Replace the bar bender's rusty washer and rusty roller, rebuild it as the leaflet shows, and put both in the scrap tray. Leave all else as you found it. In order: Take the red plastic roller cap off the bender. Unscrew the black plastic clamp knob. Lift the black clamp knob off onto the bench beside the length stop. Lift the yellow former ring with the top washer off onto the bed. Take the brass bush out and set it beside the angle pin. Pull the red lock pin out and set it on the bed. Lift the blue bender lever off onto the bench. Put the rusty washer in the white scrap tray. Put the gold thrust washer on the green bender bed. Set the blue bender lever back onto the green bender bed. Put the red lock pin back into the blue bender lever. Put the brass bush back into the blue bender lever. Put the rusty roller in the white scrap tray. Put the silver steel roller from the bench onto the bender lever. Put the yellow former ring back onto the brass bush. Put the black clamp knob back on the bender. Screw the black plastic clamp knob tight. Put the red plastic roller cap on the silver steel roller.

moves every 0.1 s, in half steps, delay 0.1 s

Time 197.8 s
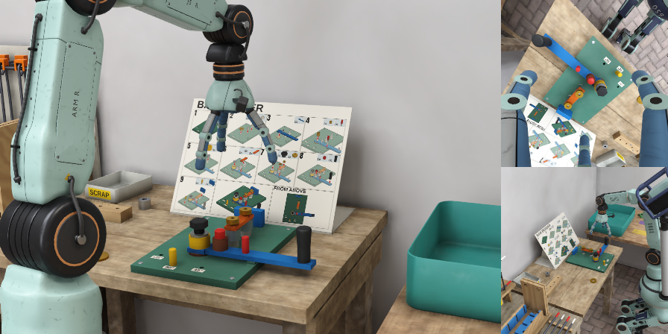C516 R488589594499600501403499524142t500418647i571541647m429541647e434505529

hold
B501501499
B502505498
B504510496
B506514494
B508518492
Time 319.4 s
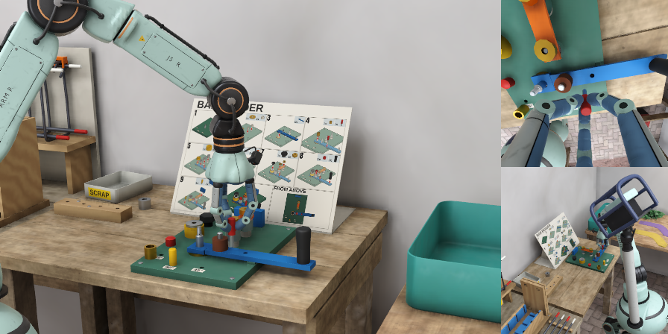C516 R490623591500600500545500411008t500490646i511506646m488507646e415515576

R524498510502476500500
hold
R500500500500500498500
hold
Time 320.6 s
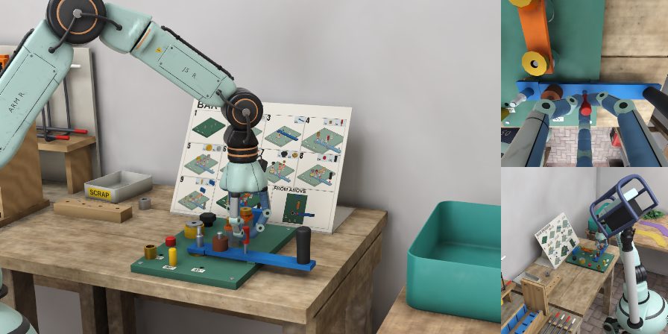C516 R495630593500600500558500418008t500490646i511506646m488507646e422520578

R500504506
R502500508
R502500508
hold
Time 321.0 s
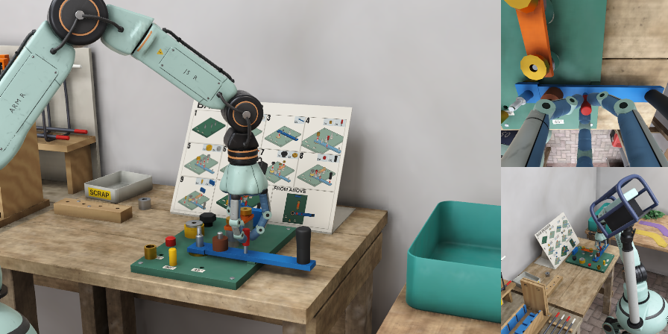C516 R495631594500600500558500418008t500490646i512506646m488507646e423521578

hold
hold
hold
Ri480490487
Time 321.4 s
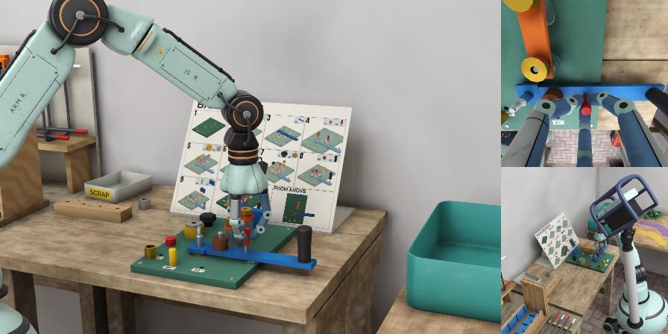C516 R495631595500600500558500418008t500490646i512506646m488507646e423521578

hold
hold
R500500498
R498500496
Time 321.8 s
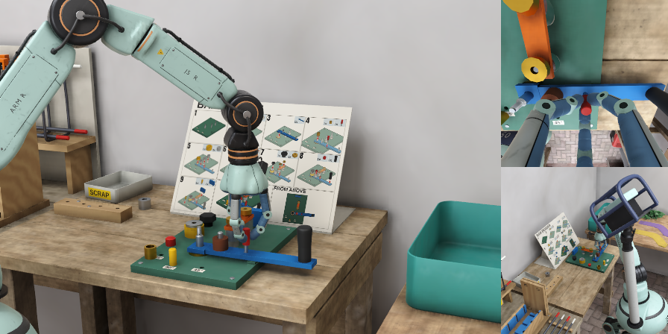C516 R495631595500600500558500418008t500490646i512506646m488507646e423521578

R496500494
R496500492
hold
hold
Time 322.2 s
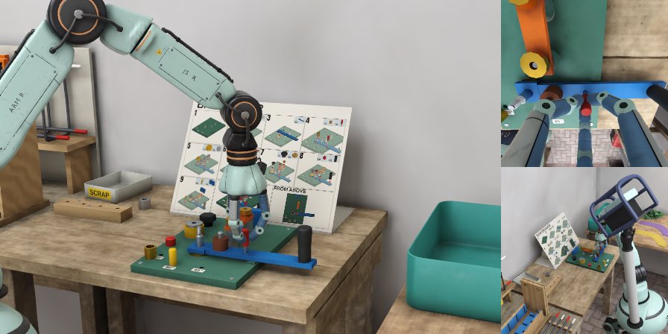C516 R494631594500600500558500418008t500490646i512506646m488507646e422520578

hold
hold
hold
Rt500513493i479491487
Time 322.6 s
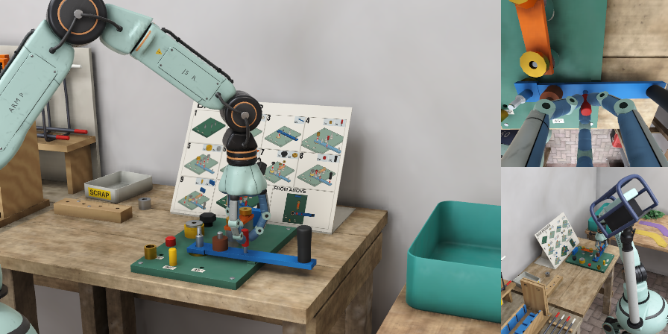C516 R494631594500600500558500418008t500490646i512506646m488508646e422520578

hold
hold
R500500498
hold
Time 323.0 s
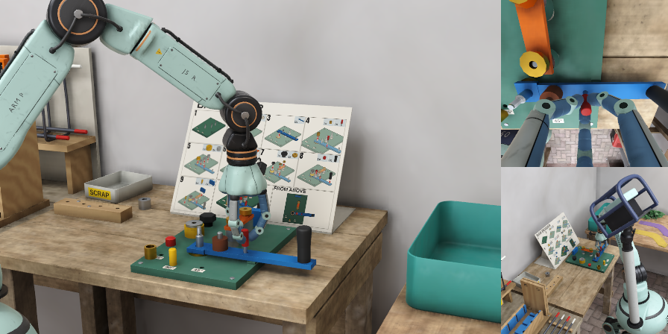C516 R494631594500600500558500418008t500490646i511506646m488507646e422520578

hold
hold
R500500502
R502502504
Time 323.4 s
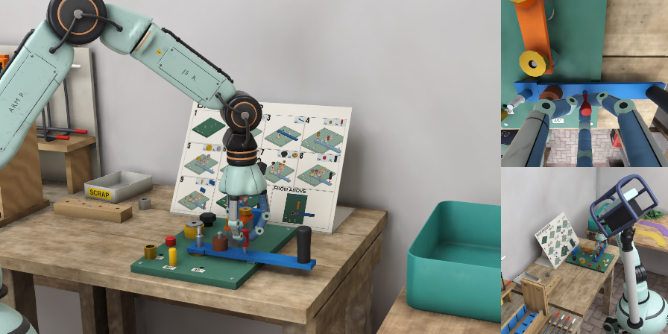C516 R494631593500600500557500418008t500490646i511506646m488507646e422520578

R502506504
R500508502
R500510502
R500512502
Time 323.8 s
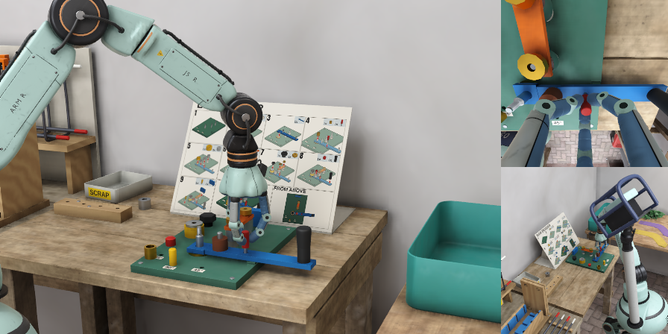C516 R494632594500600500558500418008t500490646i511506646m488507646e423521578

R502512500
R500510500
hold
hold
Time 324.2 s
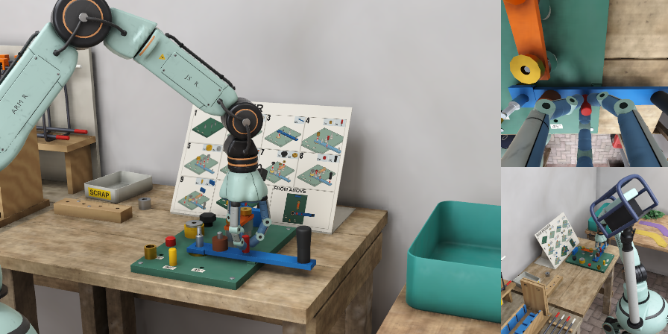C516 R494634594500600500557500418008t500490646i511506646m488508646e424522578

hold
Rt500507496i489495494m511495494
Rt500501500i499500500m501500500
Rt500498500i502501500m498501500
Rt500496500i503502500m497502500
Rt500487500i509505500m491505500
